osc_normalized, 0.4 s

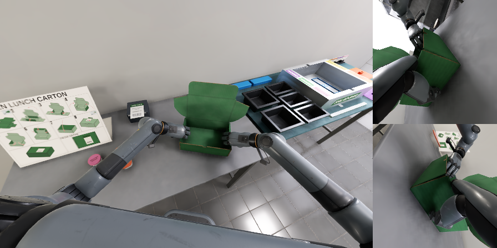R 512 -159 824, 47 19 -86, -4 98 19, 4, tips 17 40 121, 25 59 124, 6 61 123, -14 62 120. L 520 87 820, 45 -19 -87, 4 98 -20, 4, tips 16 -38 122, 24 -58 124, 6 -60 124, -14 -62 121. Base. Head 8 52. Camera 116 9 1446, 61 9 -79, 14 -99 0

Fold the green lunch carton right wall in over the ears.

[0.003, 0.002, -0.035, 0.000, 0.000, 0.000, 1.00, -0.007, -0.055, 0.021, 0.000, 0.031, 0.010, 0.000, 0.014, 0.003, 0.000, 0.000, 0.000, 0.000, 0.000, 0.000, 0.000, 0.000, 0.000, 1.00, 0.000, 0.000, 0.000, 0.000, 0.000, 0.000, 0.000, 0.000, 0.000, 0.000, 0.000, 0.000, 0.000, 0.000, 0.000, 0.000, 0.000]
